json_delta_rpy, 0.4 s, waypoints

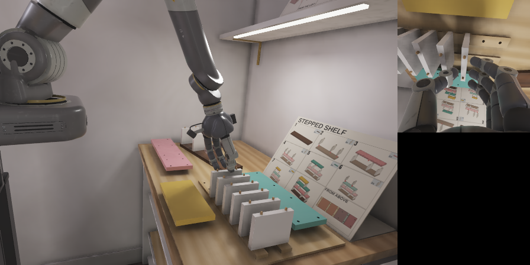R 573 -122 134, 29 -13 -95, 15 98 -8, 22, tips 0 -24 176, 30 22 178, 0 22 178, -30 22 178. Base. Camera 122 -715 419, 48 84 -25, 88 -48 6

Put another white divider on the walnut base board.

{"arm": {"position": {"x": -0.6, "y": -0.5, "z": -32.0}, "rotation": {"roll": 0.7, "pitch": -0.4, "yaw": 0.0}, "grip": 0.10, "thumb": {"thumb_x": 0.0, "thumb_y": 5.5, "thumb_z": 0.0}, "index": {"index_x": 0.0, "index_y": -4.5, "index_z": 0.0}, "middle": {"middle_x": 0.0, "middle_y": -3.5, "middle_z": 0.0}, "ring": {"ring_x": 0.0, "ring_y": -5.5, "ring_z": 0.0}}, "base": {"forward": -0.1, "left": 0.0, "turn_left": 0.0}}
